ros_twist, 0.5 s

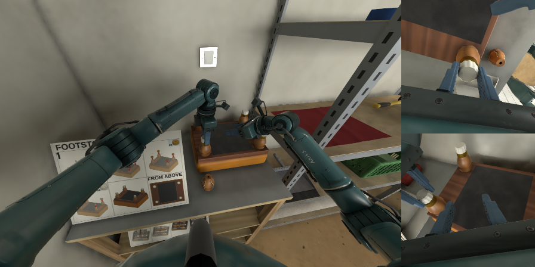R 577 -138 212, 59 57 -57, 70 -72 0, 52. L 546 -20 189, 0 1 -100, -97 -25 0, 34. Base. Head 0 39. Camera 115 0 564, 78 0 -63, 0 -100 0

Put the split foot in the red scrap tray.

right_twist: {linear: {x: 0.000, y: 0.000, z: 0.000}, angular: {x: 0.00, y: 0.00, z: 0.00}}
right_gripper: {position: 0.052}
left_twist: {linear: {x: 0.001, y: 0.000, z: -0.002}, angular: {x: 0.00, y: 0.02, z: -2.00}}
left_gripper: {position: 0.022}
cmd_vel: {linear: {x: 0.000, y: 0.000}, angular: {z: 0.000}}
head: {pan: 0.00, tilt: 0.00}
